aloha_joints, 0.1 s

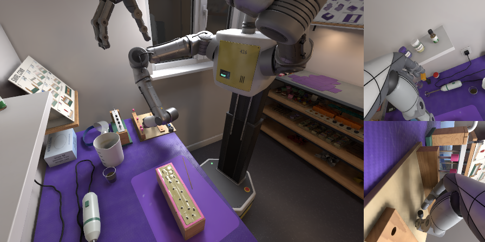R joints 80 38 -123 103 -129 97 -76, 460 -352 22, -29 -71 -64, 92 -38 0, 11, tips 15 31 134, 16 70 135, 6 47 80, -11 43 71. L joints 110 38 -62 88 78 -98 72, 675 -6 606, 0 0 -100, -100 0 0, 104, tips 9 10 133, 25 -112 135, 6 -113 135, -11 -113 131. Torso joints 881. Base. Camera 893 461 687, -54 -61 -58, -74 67 -1
[1.927, 0.663, -1.083, 1.538, 1.366, -1.711, 1.257, 1.00, 0.009, 0.010, 0.133, 0.025, -0.112, 0.135, 0.006, -0.113, 0.135, -0.011, -0.113, 0.131, 1.391, 0.658, -2.152, 1.797, -2.246, 1.701, -1.323, 0.11, 0.015, 0.031, 0.134, 0.016, 0.070, 0.135, 0.006, 0.047, 0.080, -0.011, 0.043, 0.071, 0.881, 0.000, 0.000, 0.000]

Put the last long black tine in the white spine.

[1.927, 0.663, -1.083, 1.537, 1.365, -1.710, 1.257, 1.00, 0.009, 0.010, 0.133, 0.025, -0.112, 0.135, 0.006, -0.113, 0.135, -0.011, -0.113, 0.131, 1.390, 0.658, -2.152, 1.798, -2.249, 1.699, -1.321, 0.09, 0.015, 0.032, 0.134, 0.016, 0.068, 0.135, 0.006, 0.047, 0.080, -0.011, 0.044, 0.071, 0.881, 0.000, 0.000, 0.000]
